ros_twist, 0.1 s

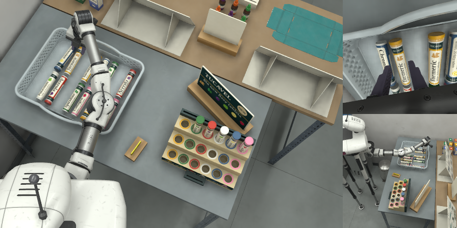R 923 32 942, -5 22 -97, -39 -90 -19, 35. Base. Camera 7 -262 2494, 37 -7 -93, -1 -100 7

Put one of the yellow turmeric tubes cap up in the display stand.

twist: {linear: {x: 0.014, y: 0.018, z: -0.126}, angular: {x: 0.00, y: 0.00, z: 0.00}}
gripper: {position: 0.035}
cmd_vel: {linear: {x: 0.000, y: 0.000}, angular: {z: 0.00}}
